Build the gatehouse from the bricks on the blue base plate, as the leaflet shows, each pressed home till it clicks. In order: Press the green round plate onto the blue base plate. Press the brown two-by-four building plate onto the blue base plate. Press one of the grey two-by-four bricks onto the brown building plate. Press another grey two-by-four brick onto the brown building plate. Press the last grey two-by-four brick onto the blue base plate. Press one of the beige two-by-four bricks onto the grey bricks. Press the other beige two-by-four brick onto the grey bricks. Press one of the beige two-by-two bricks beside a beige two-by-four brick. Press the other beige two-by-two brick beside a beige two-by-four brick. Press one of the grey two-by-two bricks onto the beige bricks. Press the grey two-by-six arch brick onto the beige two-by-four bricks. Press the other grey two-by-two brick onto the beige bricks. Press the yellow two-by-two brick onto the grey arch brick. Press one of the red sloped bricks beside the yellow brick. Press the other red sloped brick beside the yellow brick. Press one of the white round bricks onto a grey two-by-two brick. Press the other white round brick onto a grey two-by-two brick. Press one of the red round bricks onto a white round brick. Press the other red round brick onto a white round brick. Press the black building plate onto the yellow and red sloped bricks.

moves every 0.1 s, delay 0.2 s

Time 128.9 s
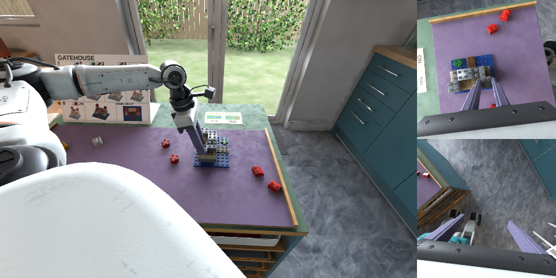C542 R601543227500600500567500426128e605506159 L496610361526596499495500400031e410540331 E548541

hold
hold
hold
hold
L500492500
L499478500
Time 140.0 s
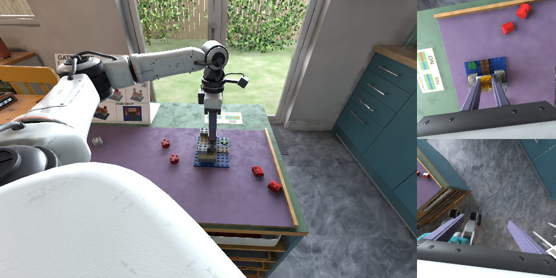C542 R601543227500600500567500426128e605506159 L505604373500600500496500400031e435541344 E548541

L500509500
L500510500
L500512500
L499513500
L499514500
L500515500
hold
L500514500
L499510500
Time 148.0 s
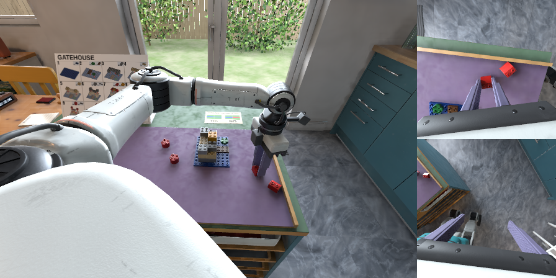C542 R601542227500600500567500426128e605506159 L543621347500600500522500403031e468548346 E548541

L468465530499458500500
L463475535500453501500
L460482537500451501500
L459485538500452500500
L457488539500459500500
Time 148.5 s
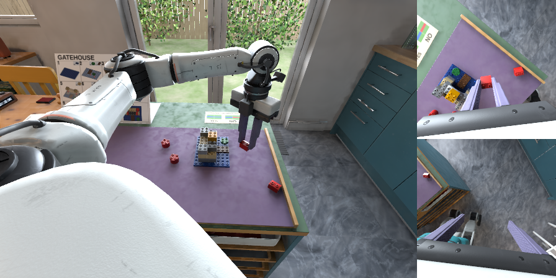C542 R601542227500600500567500426128e605506159 L530600359500600500575500434031e456541347 E548541

L458491538500468501500e477492496
L468499530500482501500e483496497
L480506520
L490509510
L497508503
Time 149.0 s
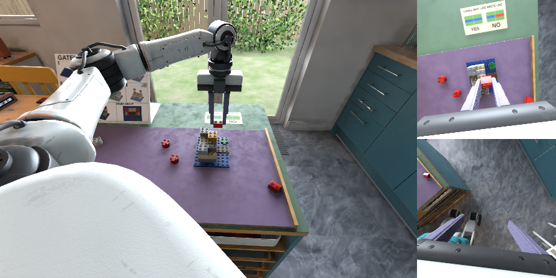C542 R601543227500600500567500426128e605506159 L510594378500600499600499494031e442538346 E548541

L500506500501500500500
L500504499
hold
hold
hold
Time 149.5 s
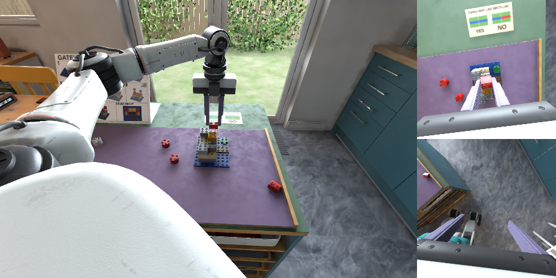C542 R601543227500600500567500426128e605506159 L506598382500600500600500496031e440540345 E548541

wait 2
L499502500
L499505499
L499509499
L499511499
L500510499
L500509499
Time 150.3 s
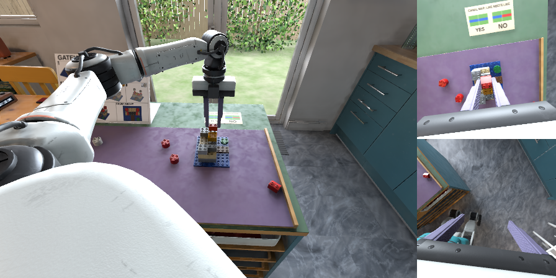C542 R601543227500600500567500426128e605506159 L505600381500600500600500496031e440540345 E548541

L500508500
L500508500
L500507500
L500510500
L500512500
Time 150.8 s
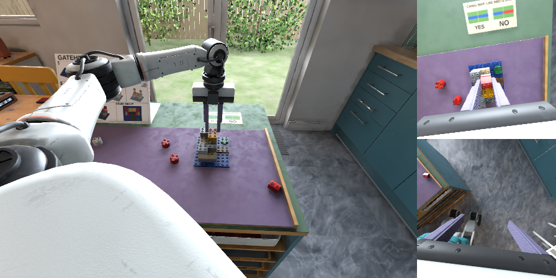C542 R601543227500600500567500426128e605506159 L505605381500600500600500496031e439542345 E548541

L500511500
L500512500
L500511500
L500507500
L500502500
hold
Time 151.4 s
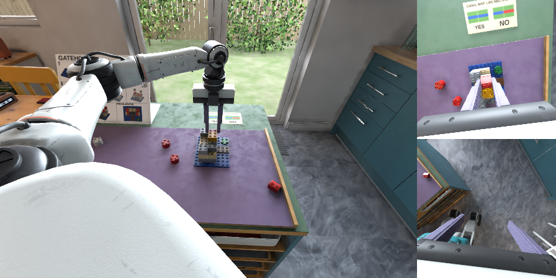C542 R601543227500600500567500426128e606507159 L505606381500600500600500496031e440542346 E548541

L500501500
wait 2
L500501500500501500514
L500501500500501500511
L500501500500500500500
hold
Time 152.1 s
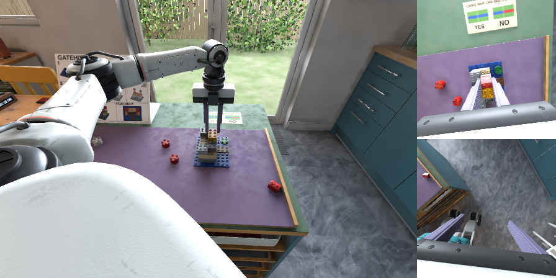C542 R601543227500600500567500426128e605506159 L505605381500600500600500495031e439542345 E548541

hold
L500500500
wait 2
L501492499
L502479498500501500500
L512475488500505500500
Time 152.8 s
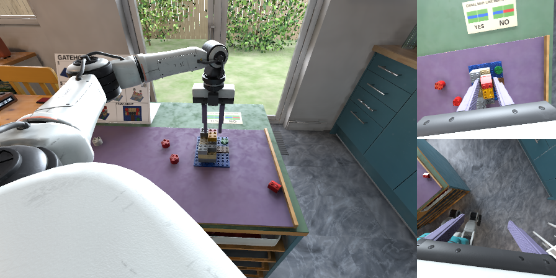C542 R601543227500600500567500426128e605506159 L505606381500600500600500495042e439542345 E548541

L529483471501511500500
L540496460502516500500
L543505457502519500500e525498505
L544510457502521499500
L544512457502522498500
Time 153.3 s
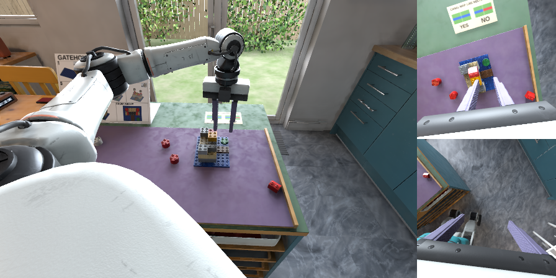C542 R601543227500600500567500426128e605506159 L516597370500600502598500480042e445540346 E548541

L543514456502521499500
L543514456502520499500
L542517458502518498500
L539522462501513498500
L529525471500508499500
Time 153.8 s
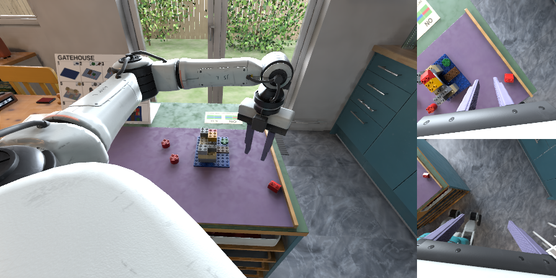C542 R601543227500600500567500426128e605506159 L541604346503600506582501443042e464542347 E548541

L516524483
L506516493
L502507499
L501501500500500499500
L500500500
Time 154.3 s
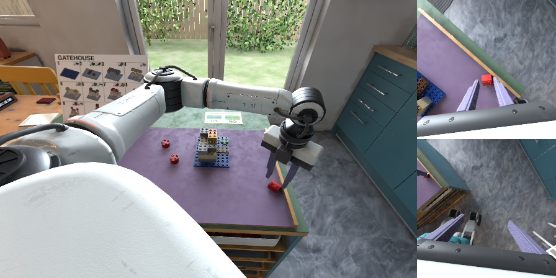C542 R601543227500600500567500426128e605506159 L554616332505600507574501432042e477548344 E548541

hold
hold
hold
L500505500
L499511500
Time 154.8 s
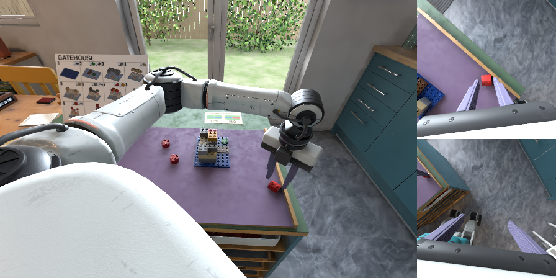C542 R601543227500600500567500426128e605506159 L554616332506600507574500432042e477548344 E548541

L499512500
L500509500
L500505500
hold
hold
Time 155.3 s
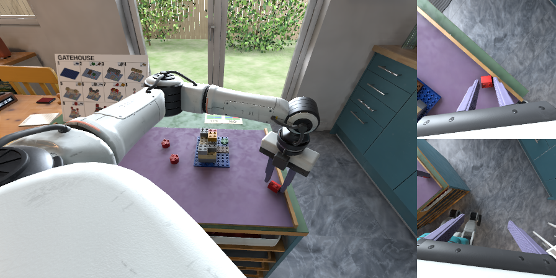C542 R601543227500600500567500426128e605506159 L554621332506600506574500432042e476550344 E548541

hold
L500500500500501500460
hold
L500500500500500500500
hold
hold
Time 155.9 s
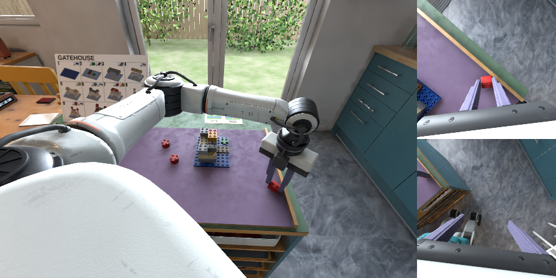C542 R601543227500600500567500426128e605506159 L554621332506600506573500432033e476550344 E548541

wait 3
L500488501500503500500
L497475503500509500500
L487470509500524500500
L477472515500538500500
L473477518499544500500
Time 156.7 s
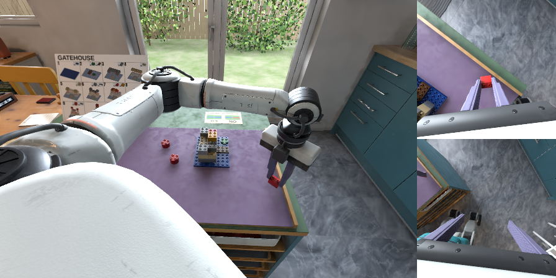C542 R601543227500600500567500426128e605506159 L552614333507600506565500424031e475548345 E548541

L474484517500546501500e469488504
L475488516500546501500e473490502
L475489516500546501500
L475489517500546500500
L476491516500546500500
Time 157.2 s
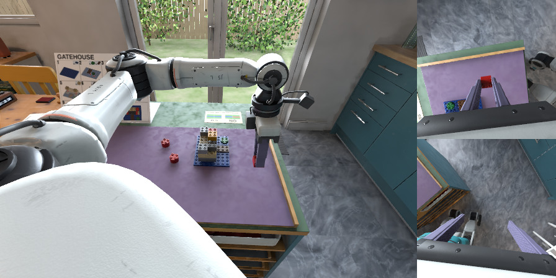C542 R601542227500600500567500426128e605506159 L538603343509600499486500401031e458541347 E548541

L475491516500546501500
L474491517500546501500
L472490519500546500500
L470489520501545500500
L465490523501541501500
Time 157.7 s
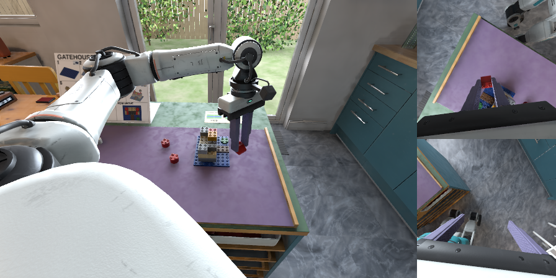C542 R601542227500600500567500426128e605506159 L525598351505600493420500440031e448540347 E548541

L463491525500535501500e481495496
L470498521500521501500e482497496
L480506514e487500496
L490509507
L497507502
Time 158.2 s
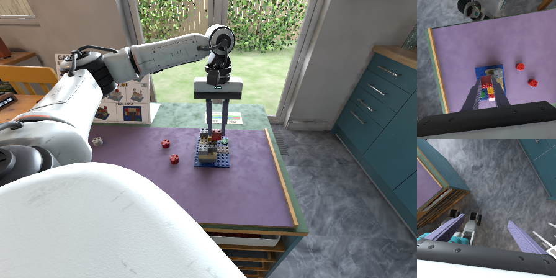C542 R601543227500600500567500426128e606506159 L507595364500600491400500504031e438539345 E548541

L500506500
L500504500
hold
hold
hold
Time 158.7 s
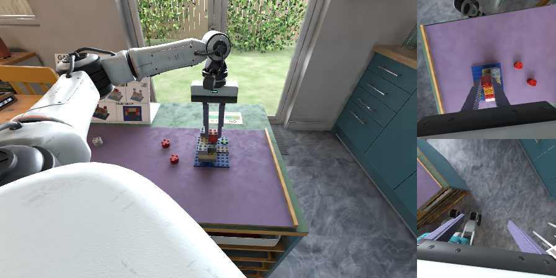C542 R601543227500600500567500426128e605506159 L505598365499600491400500504031e436540344 E548541

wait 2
L499502500
L498504500500501499500
L499508500
L500511501
L500511501
L500509501
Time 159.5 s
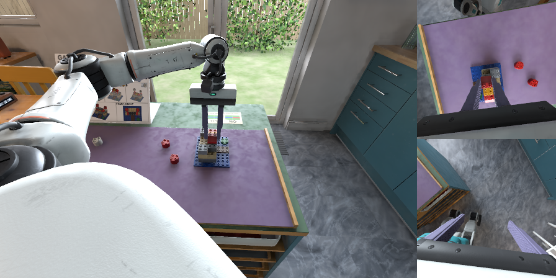C542 R601543227500600500567500426128e605506159 L504600365500600491400500505031e435540344 E548541

L500507501
L501507500
L500508500
L500509500
L500511500
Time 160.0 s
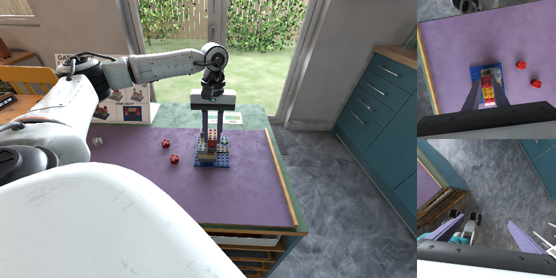C542 R601543227500600500567500426128e605506159 L505604365500600492400500505031e435542344 E548541

L500511500
hold
hold
L500506500
L500502500
L500501500
